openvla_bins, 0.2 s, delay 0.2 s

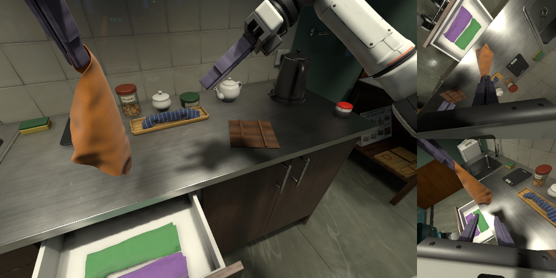R 2 -126 418, -72 62 30, 17 -26 95, 44. L -209 -132 298, -9 51 85, -94 -32 9, 2. Base. Head -22 38. Camera 1363, 0 -79 -62

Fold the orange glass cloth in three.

129 144 135 141 109 141 88 126 127 128 125 125 125 8 128 128 128 128 128
